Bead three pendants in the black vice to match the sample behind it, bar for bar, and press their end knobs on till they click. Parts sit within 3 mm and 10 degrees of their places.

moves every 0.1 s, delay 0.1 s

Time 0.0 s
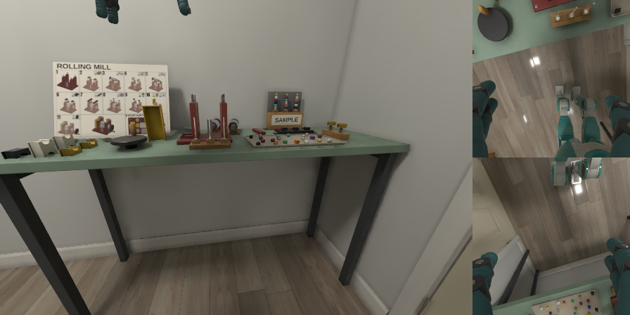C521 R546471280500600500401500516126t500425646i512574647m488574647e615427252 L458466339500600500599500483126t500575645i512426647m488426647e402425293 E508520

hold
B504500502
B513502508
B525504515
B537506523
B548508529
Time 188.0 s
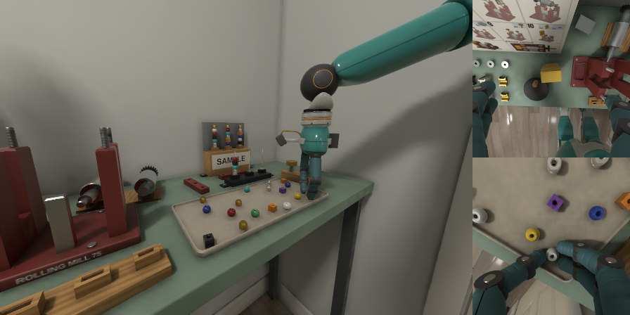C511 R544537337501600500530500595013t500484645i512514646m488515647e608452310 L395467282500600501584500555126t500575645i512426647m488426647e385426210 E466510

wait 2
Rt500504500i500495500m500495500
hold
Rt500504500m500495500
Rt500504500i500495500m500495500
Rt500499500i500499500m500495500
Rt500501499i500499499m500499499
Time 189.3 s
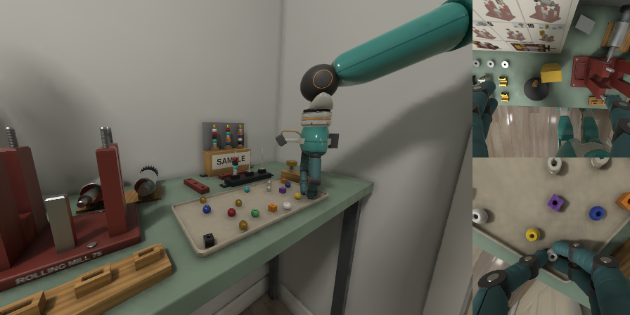C511 R544537337500600500530500595005t500488645i512510646m488509646e608452310 L395467282500600501583500555126t500575645i512426647m488426647e385426210 E466510

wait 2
R500499500
R500495500500499500500
R496483502500495500500
R490471506500490500500
R481465512500487500500
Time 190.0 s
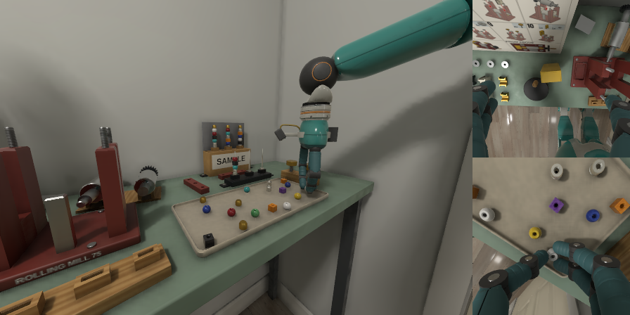C511 R542530338500600500523500597004t500488645i512510646m488510646e608451310 L395467282500600501583500555126t500575645i512426647m488426647e385426210 E466510

R473465517500484500500
R465469521500483500500e471490524
R461474524499483500500e465487526
R459479525500483500500
R458484526500483500500
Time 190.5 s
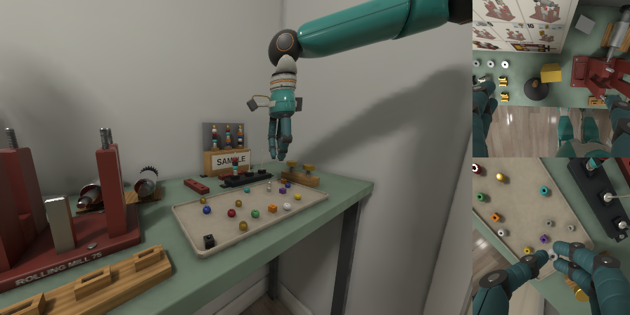C511 R521514351501600500488500599004t500488645i512510646m488510646e593446322 L395467282500600500584500555126t500575645i512426647m488426647e385427210 E466510

R456488527500483500500
R457493526500483500500
R461497523500485501500e459496515
R469500519501488501500
R483500511501493500500
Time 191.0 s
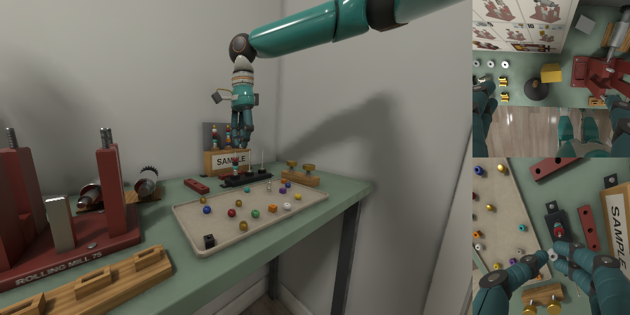C511 R502511363500600500463500593004t500488645i512510646m488510646e570444332 L395467282500600501583500555126t500575645i512426647m488426647e385426210 E466510

hold
hold
R501500500
R500501500
R499504497501500501500
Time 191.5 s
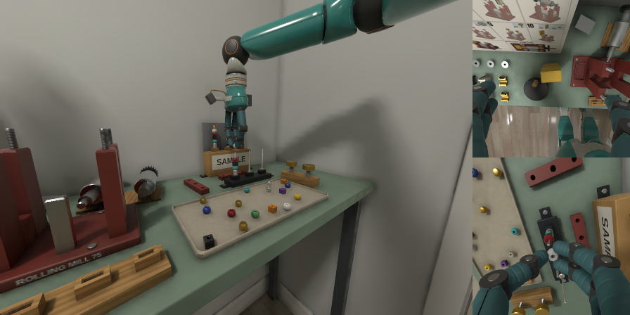C510 R498510364501600500461500592004t500488645i512510646m488510646e566443333 L392466281500600501583500555126t500575645i512426647m488426647e383425210 E466510

R499507494
R499508495500500501500
R500509499
R500511500
R500513500
